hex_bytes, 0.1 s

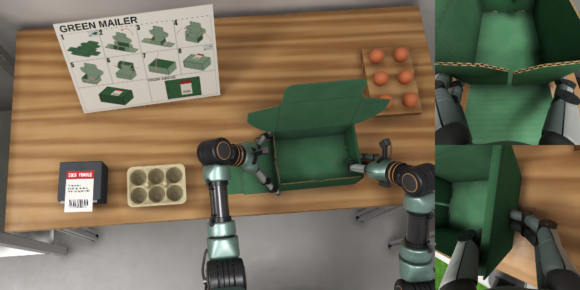R 391 1274 333, -41 82 40, 91 32 26, 6, tips 0 -11 143, 12 12 145, -12 12 145. L 168 1292 337, 75 66 6, 4 4 -100, 126, tips 0 88 138, 12 -87 138, -12 -80 143. Base. Camera 1322, 0 96 29, 100 0 0

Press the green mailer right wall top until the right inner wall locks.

7F680180C7CE7FC804FFF800800800800800800800800800800800800800800800000800800800800800800800800800800800800
